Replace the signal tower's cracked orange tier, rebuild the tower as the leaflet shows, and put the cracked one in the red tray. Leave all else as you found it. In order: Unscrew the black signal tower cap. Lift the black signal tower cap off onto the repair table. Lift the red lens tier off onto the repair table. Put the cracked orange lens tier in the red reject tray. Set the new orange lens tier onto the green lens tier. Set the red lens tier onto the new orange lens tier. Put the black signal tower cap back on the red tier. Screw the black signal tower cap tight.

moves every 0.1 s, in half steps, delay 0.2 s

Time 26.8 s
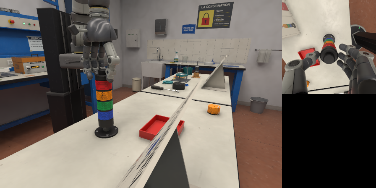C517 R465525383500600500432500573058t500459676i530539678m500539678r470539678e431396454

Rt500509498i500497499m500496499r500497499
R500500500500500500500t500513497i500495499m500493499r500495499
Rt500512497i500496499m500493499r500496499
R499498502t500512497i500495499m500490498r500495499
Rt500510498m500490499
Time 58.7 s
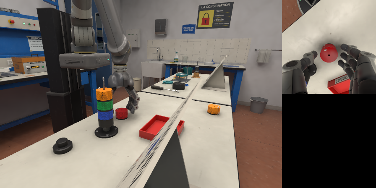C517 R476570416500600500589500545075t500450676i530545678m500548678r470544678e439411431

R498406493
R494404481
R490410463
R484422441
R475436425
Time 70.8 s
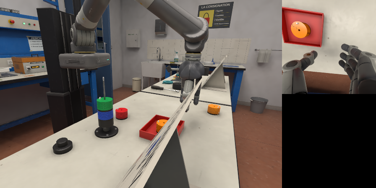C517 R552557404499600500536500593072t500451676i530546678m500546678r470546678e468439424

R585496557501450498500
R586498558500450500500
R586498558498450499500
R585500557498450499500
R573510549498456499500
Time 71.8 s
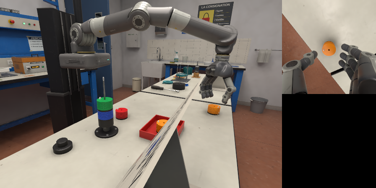C517 R594560432500600500451500587072t500451676i530546678m500546678r470546678e499468447

R500500500500500500500
hold
hold
hold
hold
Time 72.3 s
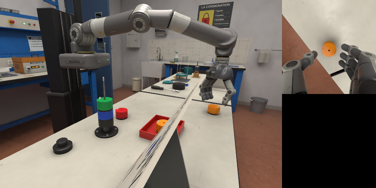C517 R594562432500600500451500587072t500451676i530546678m500546678r470546678e499470447

hold
R500498497
hold
R500500497
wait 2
R499510502
R499524502t500504500i500497500m500497500r500497500
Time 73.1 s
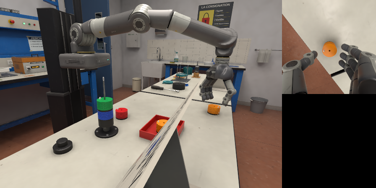C517 R594562432500600500451500587072t500451676i530546678m500546678r470546678e499470447

R498542503t500503500i500498500m500499500r500498500
R498550503t500503500i500497500m500498500r500498500
R499542502t500503500r500498500e499526494
R500528500t500503500i500497500m500497500r500496500
R501512498t500505500i500495500m500495500r500495500
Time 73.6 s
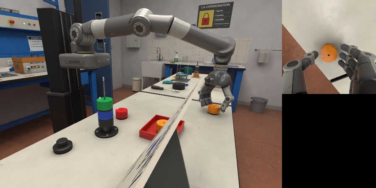C517 R594572432500600500451500587068t500453676i530544678m500545678r470544678e500474447

Rt500505500i500495500r500495500
Rt500505500i500495500m500495500r500495500
Rt500505500i500495500m500495500r500495500
Rt500505500i500495500m500495500r500494500
Rt500505500i500495500m500495500r500494500
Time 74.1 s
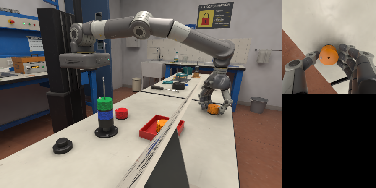C517 R594574432500600500451500587057t500459676i530539678m500539678r470538678e500477447

Rt500500499i500495500m500501500r500494500
Ri500495500r500494500
Ri500495500r500494500
Ri500495500m500499500r500494500
Ri500495500r500494500
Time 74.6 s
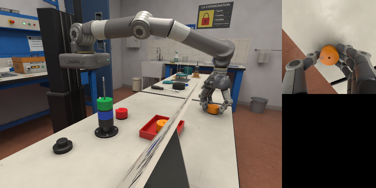C517 R594574432500600500451500587055t500460676i530531678m500539678r470530678e500477447

Rt500499501i500495500r500494500
Ri500495500r500494500
R498500499500498500500i500495500r500494500
Ri500495500r500494500
R500500500i500495500r500500499
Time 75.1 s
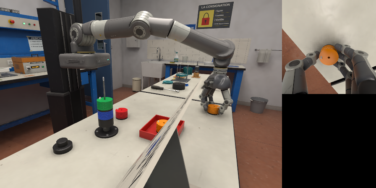C517 R594574432500600500451500587056t500459676i530524678m500538678r470522679e500477447

Ri500494500m500501500
Ri500494500
R500498500i500493499
R500488500i500493499
R498474499500502500500i500492499
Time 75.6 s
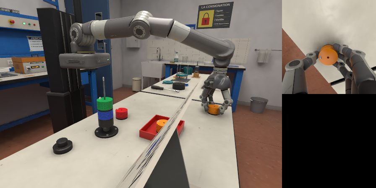C517 R594574432500600500450500587057t500458676i530520679m500538678r470521678e500477447

R486452495500508500500r500501500
R468436489500516500500i500492499
R445440477500532500500t500503499i500497499m500499500r500499500
R422452468500544500500t500506498i500498498m500497499r500497499
R412460465502550501500t500509498i500497498m500496499r500495499
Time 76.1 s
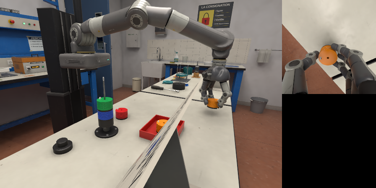C517 R589563430500600499459501591058t500457677i530514679m500539678r470522678e496466443

R410462467502552501500t500509498m500496499e429422455
R412462465502550501500i500495498r500494498
R413462464502550501500
R412462465502550501500r500493498
R413462466502550501500
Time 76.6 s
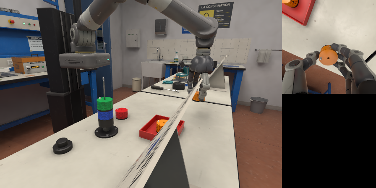C517 R565552421501600499506501600053t500459676i530515679m500535677r470522678e477442430

R412462465502552501500
R413462464502550501500
R413462464500550503500
R413462464500550503500
R413462466502550501500
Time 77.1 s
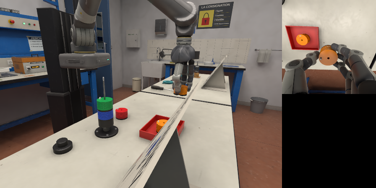C517 R540541411501600499553500585053t500459676i530515678m500535677r470522678e458423429

R413462466502550501500e438456517
R412462465502550501500e440460521
R413462466502550501500e444462529
R413462466500550503500e449464532
R414462465500550503500
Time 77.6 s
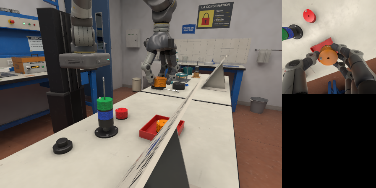C517 R515531402501600500587499549053t500459676i530515678m500535677r470522678e440409435

R414462465502550501500
R413462464502550501500
R412462465502550501500
R413464466500550500500
R413464466499550502500
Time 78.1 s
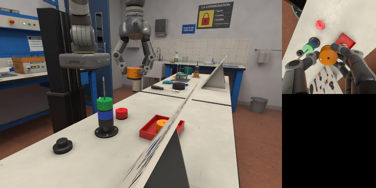C517 R491520392501600500600499502053t500459676i530515678m500535677r470522678e427400445

R416466466500548503500
R427482471502542501500
R443504476502532501500
R468518486500518503500
R491524496
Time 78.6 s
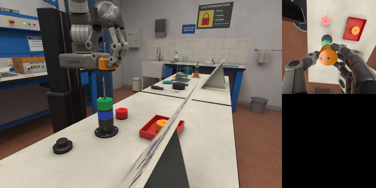C517 R468513384501600500591499458053t500459676i530515678m500535677r470522678e420395454

R500514500
R500504500
hold
hold
R500500500
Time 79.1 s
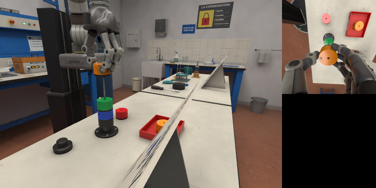C517 R466517382500600500589500454053t500459676i530515678m500535677r470522678e420395452

Ri500496499m500498500r500493498
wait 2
R501506506497500498500
R503512510494500495500
R502514507
R500514503
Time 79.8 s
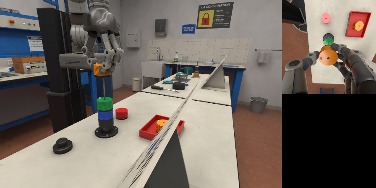C517 R466518383501600498589499454053t500459676i530515679m500535677r470521678e420395453

R500512500
R500504500
hold
hold
hold
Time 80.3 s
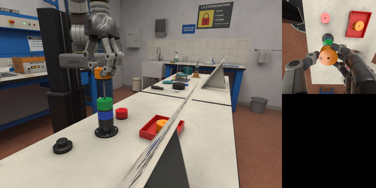C517 R466520383502600497589497454053t500459676i530515679m500535678r470521678e420395453

R500512500
R500528500
R500548500
R500562500e502518460
R500564500
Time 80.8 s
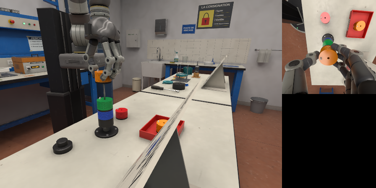C517 R466525383502600497589497454053t500459676i530515679m500535678r470521678e420396451

R500554500
R502538501
R499522502
R499510502
hold
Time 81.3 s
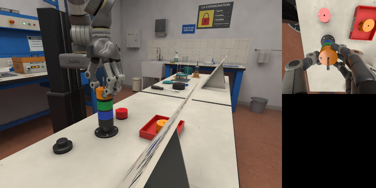C517 R466539383502600498589498454053t500459676i530515679m500535678r470521678e422401441

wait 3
Rt500504500i500498500m500499500r500496499
Rt500499500i500499500m500499500r500499500
Rt500498500i500502500m500502500r500502500
R500500500t500497500i500503500m500503500r500503500
Rt500497500i500505500m500505500r500504500
R500498500t500493500i500510499m500508500r500512500
R500486500t500488500i500521499m500513500r500519500
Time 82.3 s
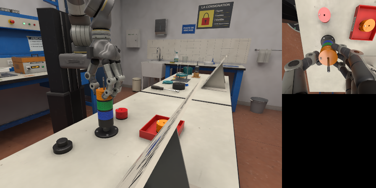C517 R466540384502600497589497454056t500457676i530516679m500536678r470523678e422401441

R500472500t500491500i500526499m500509500r500522500
R500456500t500497500i500520500m500503500r500514500
R502446504t500502500i500513500
R506464522502492501500t500504500
R512494541502484501500
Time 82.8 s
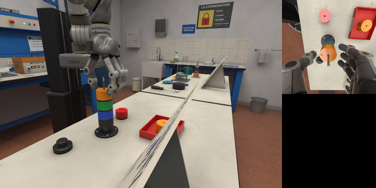C517 R466534383502600497589497454078t500447676i530541678m500548678r470545678e421399445

R519528556502478501500i500501500
R522552568502472501500
R522562575502470501500
R522562575502470501500
R521562573502472501500e520514475
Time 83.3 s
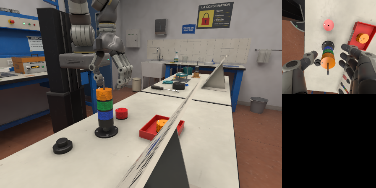C517 R470535396501600498595498469073t500451676i530546678m500547678r470546678e422397449

R520566567502474501500
R516568549502480501500
R512566531500488500500
R504552515
R501532506500498500500
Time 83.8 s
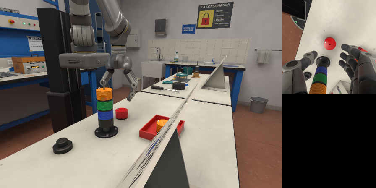C517 R476554414500600500600500494073t500451676i530546678m500547678r470546678e430402442

R499514502
R500504500
hold
hold
hold
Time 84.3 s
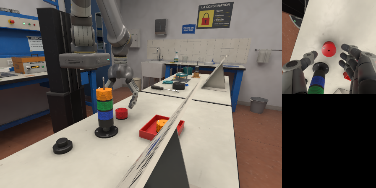C517 R476562416500600500600500497073t500451676i530546678m500547678r470546678e436406438

R500510500
R500524500t500503500i500497500m500497500r500497500
R500540500i500498500m500498500r500498500
R500548500t500503500i500497500m500497500r500498500
R500542500t500503500m500499500r500499500
R499528502t500503500i500497500m500497500r500497500
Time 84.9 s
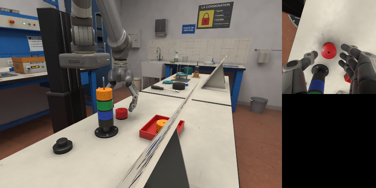C517 R476567416500600500600500497070t500452676i530545678m500545678r470545678e439409435

R499512502t500505500i500495500m500495500r500495500
R500502500t500505500i500495500r500495500
Rt500505500i500495500m500495500r500495500
Rt500505500i500495500m500495500r500495500
Rt500505500i500495500r500495500
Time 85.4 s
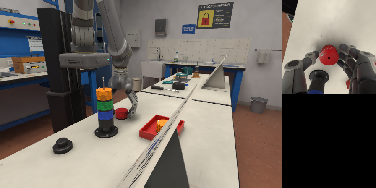C517 R476574416500600500600500497061t500457676i530540678m500541678r470541678e444413432

Rt500505500i500495500m500495500r500495500
Rt500500499i500495500m500501500r500495500
Rt500499500i500495500r500495500
Ri500495500r500495500
Ri500495500r500495500
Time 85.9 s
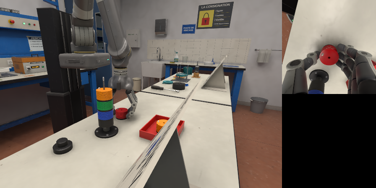C517 R476574416500600500600500497054t500461676i530533678m500538678r470534678e444413432

Ri500495500r500495500
Ri500495500r500495500
Ri500495500r500495500
Ri500495500r500495500
Ri500495500r500495500
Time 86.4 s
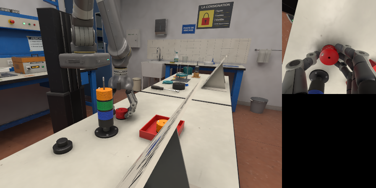C517 R476574416500600500600500497056t500460676i530526678m500539678r470527678e444413432

Ri500494500r500495500
Ri500494500r500499500
Ri500494499
R500498500i500493499
R500488500i500493499
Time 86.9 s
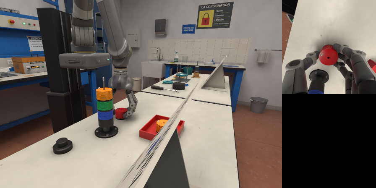C517 R476574416500600500600500497056t500459676i530520679m500539678r470521678e444413432

R500472500
R500444500i500493499
R499420502i500493499
R498406499i500492499
R498400493t500501499
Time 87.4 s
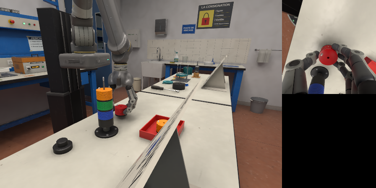C517 R476567416500600500600500497057t500458676i530517679m500539678r470522678e439408435

R496400482i500494498r500499499
R492402470t500505499i500496498m500498500r500497499
R486408455503498500500t500509499m500497500r500496499
R481416441t500511499i500496498m500496500r500495499
R479426430502498501500i500495498
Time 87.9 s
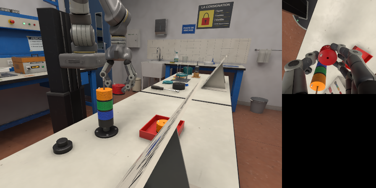C517 R475540412500600499600500497059t500457676i530513679m500539678r470522678e424396452

R478430425t500509498i500493497r500494498e479500502
R477432424500498500500r500493498e479502495
R477438426m500498499
R480460439
R485484452
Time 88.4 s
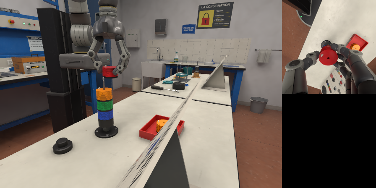C517 R469519394500600500600500499053t500459676i530514679m500536678r470522678e418394457

R491508471
R495520489
R500516497
hold
hold
